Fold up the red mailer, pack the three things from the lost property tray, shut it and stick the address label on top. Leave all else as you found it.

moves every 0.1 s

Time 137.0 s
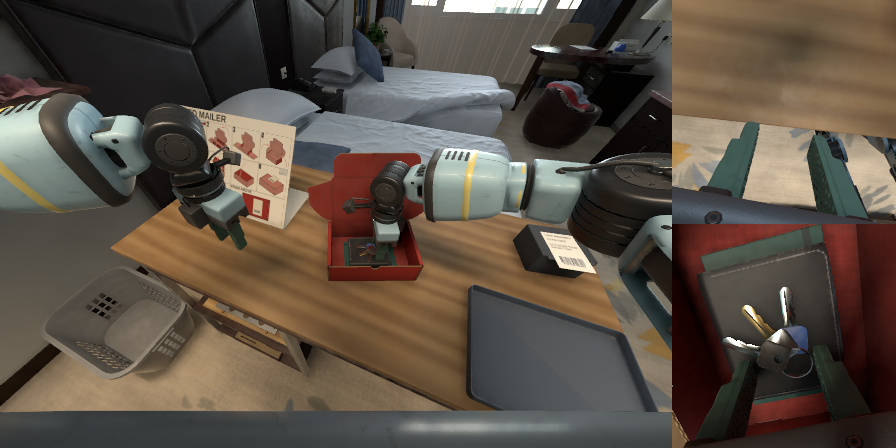C547 R526624342500600499497501600054e585546300 L445592323500600501588500453040e380536281 E500547

hold
hold
hold
hold
R501481499 L509497514500512500500
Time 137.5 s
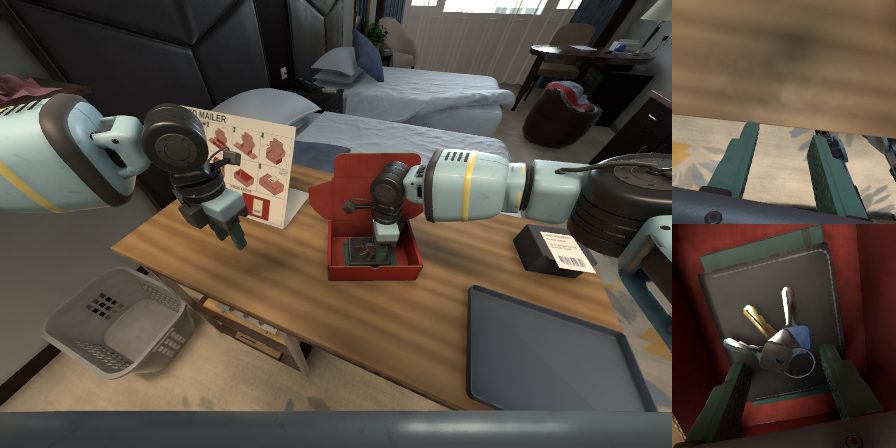C547 R526624342500600499497501600057e585546300 L445592324500600501587500450040e380536281 E500547

R501462498e507477497 L518493527500523500500
R505458496e511475495 L522491531500527500500
R511466492500500500483e515479493 L521492531500527500500
R521467494 L521492531500527500500
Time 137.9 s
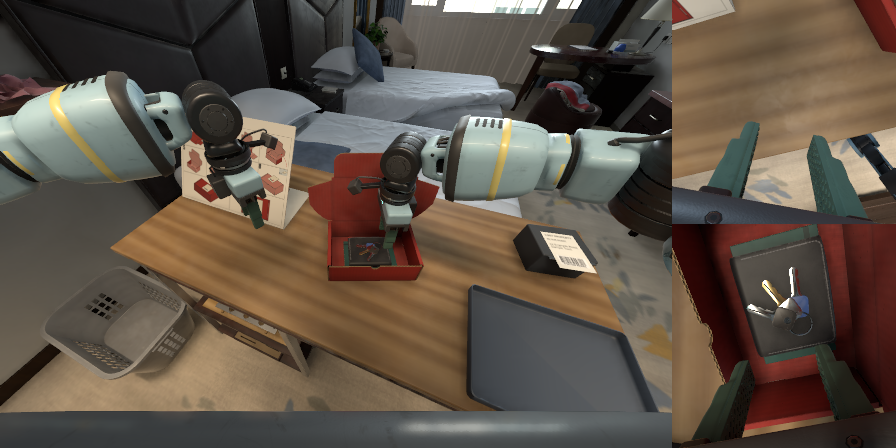C547 R529606340500600500497500600043e590536297 L454588338500600500560500420040e391535289 E500547

R531466498 L521491531501528500500
R539465501 L522492532501527500500e532495514
R544464503 L522492532501527500500
R543465504 L523493529501527500500
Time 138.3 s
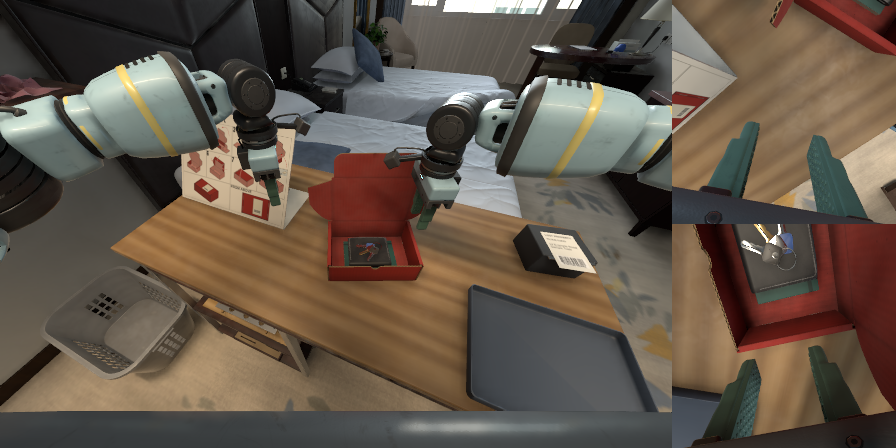C547 R547591340500600500497500600040e602530290 L463585352500600500522500403040e406534297 E500547

R539468504e520488484 L525495526501525500500
R531474508e512487488 L529498521501516500500
R522481513e502493497 L533502515501506500500
R512487522e491498506 L531505510
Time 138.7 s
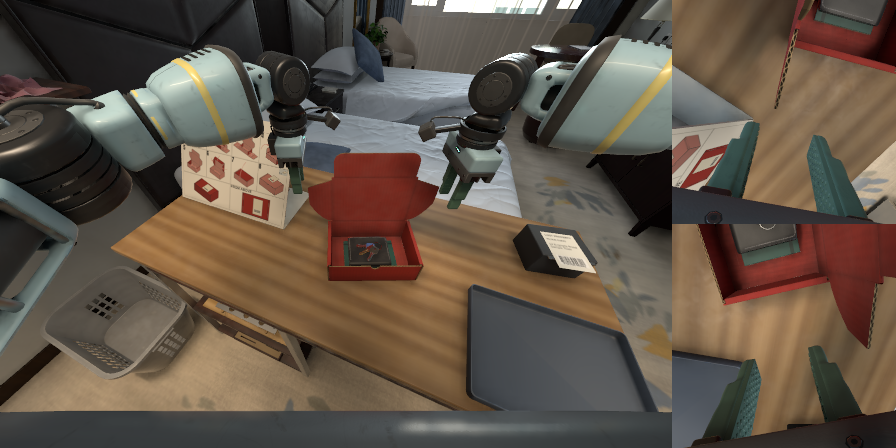C547 R559580345500600500497500600040e608525286 L477584360500600500503500400040e424535301 E500547

R505492530e482500512 L526507507
R500497534e476502515 L517513504
R497500534 L508515502
R496507526 L502510500
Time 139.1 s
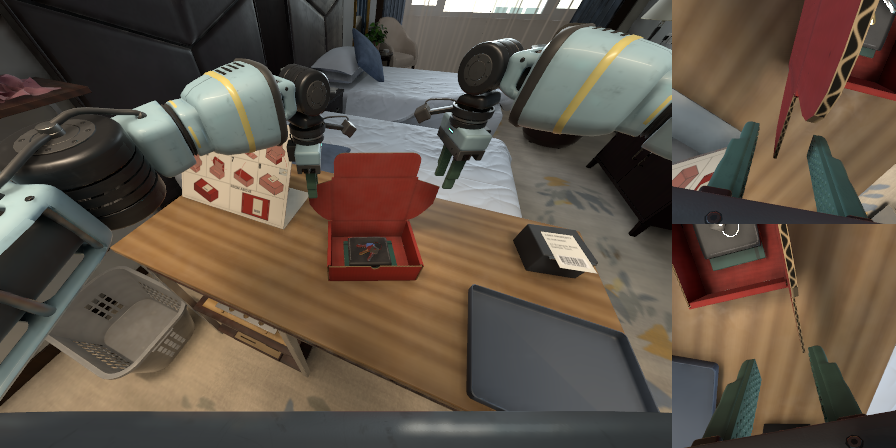C547 R559579359500600499497501600040e598526292 L483590361500600501503501400040e433537302 E500547

R495515517 L500503500
R495522508
R495524502
R497516500
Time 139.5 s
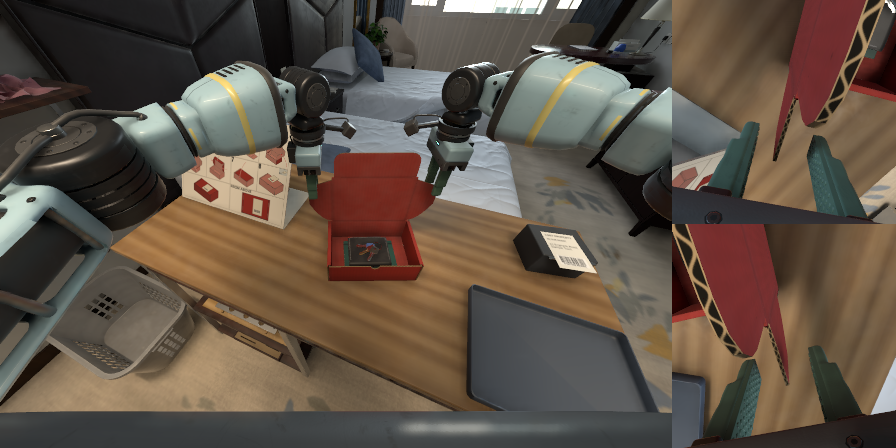C547 R557588362500600500497500600040e594531295 L483590361500600501503501400040e432537302 E500547

L500500500
R500500500
hold
R500500500500500500469 L501501500500500500469
R499500500500502500500 L502501500500498500500
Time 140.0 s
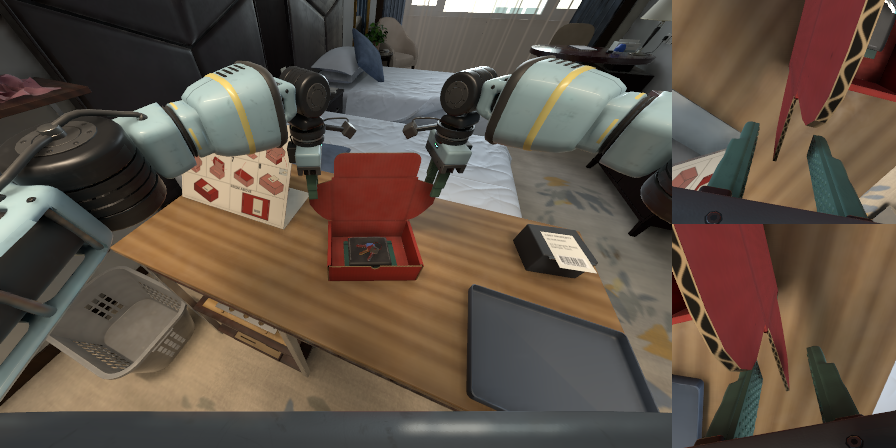C547 R556588362500600500497500600030e594532295 L483590361500600501503501400040e433537302 E500547

R498500498500505500470 L503500499500495500460
R498500496500510500500 L503500497500490500500
R499500494500517500500e503494498 L502500494500484500500
R497500492500525500500 L502500491499476500500
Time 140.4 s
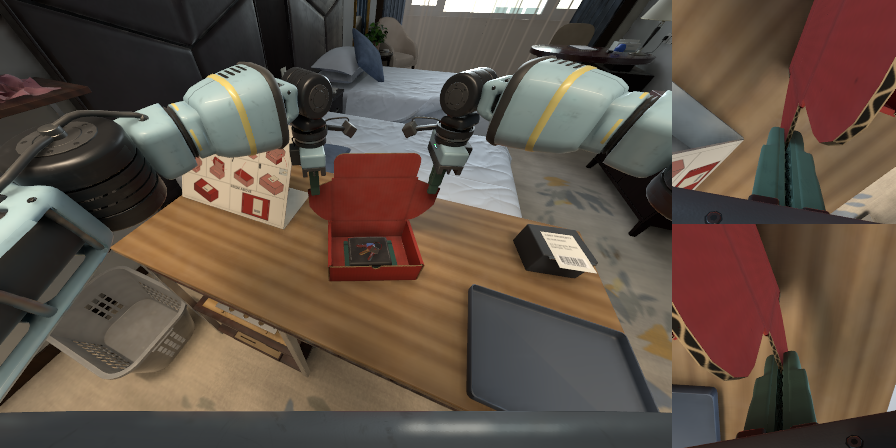C547 R556588361500600500513500599002e595531294 L484590360500600501518501402002e432537302 E500547

R496500490500531500500 L504500489499469500500
R494500488500536500500 L506500488500464500500e494495499
R493500488500538500500 L508500489500462500500e497494499
R491500489500539500500 L510500490500461500500e501498500
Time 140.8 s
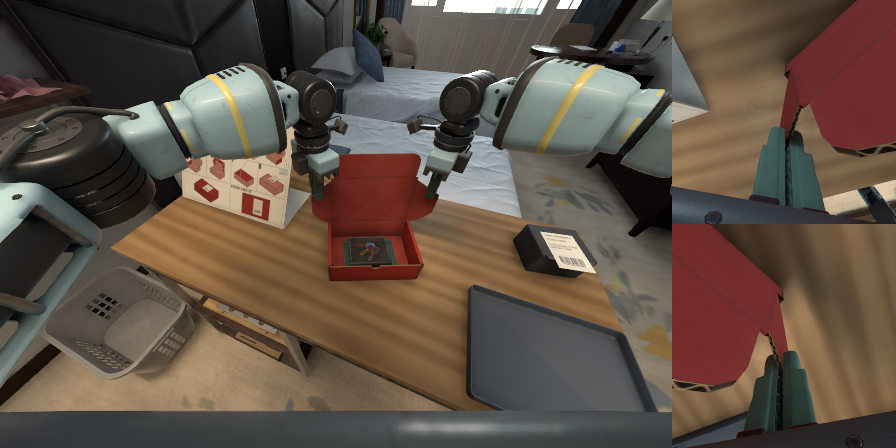C547 R554589357500600500555500583002e598529293 L486590356500600501559501419002e430536302 E500547

R489500490501538500500 L511501490501461500500e501498500
R488500491502538500500 L512501491501462499500e502497500
R488501491503536501500 L512501492502464499500e503498500
R488502492504534501500 L511502492504466499500e501498500
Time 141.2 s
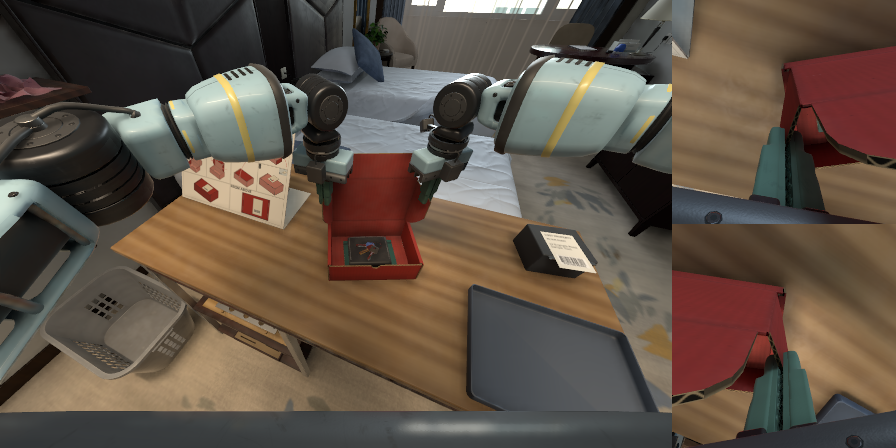C547 R549589352500600503594499533002e599526292 L491590351500600504596501471002e430535302 E500547

R490503492507530502500 L510504492506470498500e496496499
R493505489511523502500 L508506489510477497500
R495508487515516502500e517491487 L505509486515484498500
R498511484520509502500 L502513484519490499500
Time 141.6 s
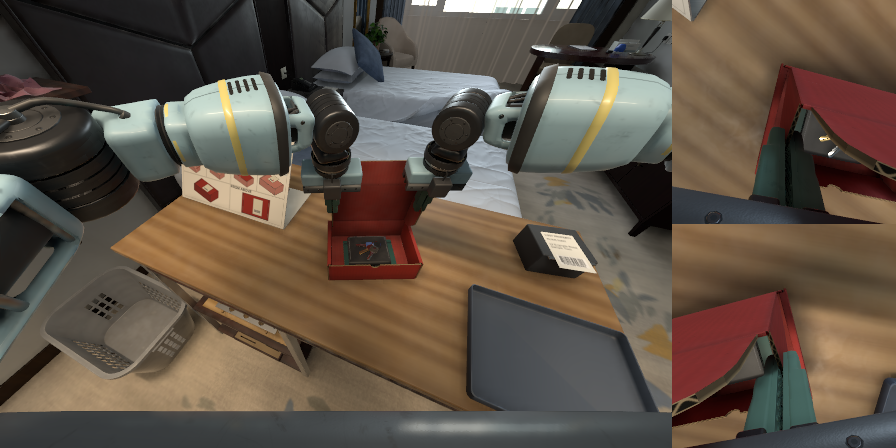C547 R545591347500598520600501498002e604523288 L495592346499598521600499507002e426533301 E500547

R500514482522505501500 L500516482522495499500
R501517482523502501500e517503488 L499519482523498500500
R501518484523501501500e513507492 L499520484523499500500
R501519486522501500500e509514498 L498521486523499500500
